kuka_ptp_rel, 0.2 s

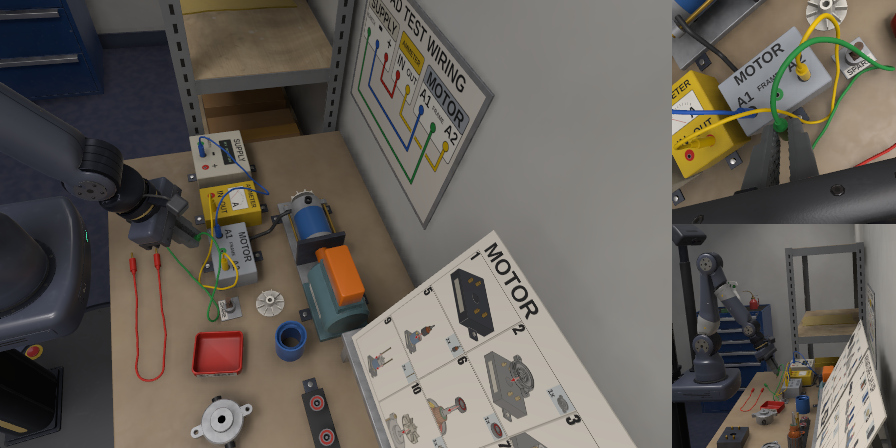R joints 4 14 132 4 7 11, 380 -20 111, 45 -2 -89, -30 -95 -13, 11. Torso joints 541. Base. Camera 430 -483 765, 28 53 -80, 94 -31 12

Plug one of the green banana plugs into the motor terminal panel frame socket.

PTP_REL {A1 0.79, A2 0.41, A3 1.01, A4 -6.06, A5 -6.81, A6 -2.37}
GRIP(0.0)
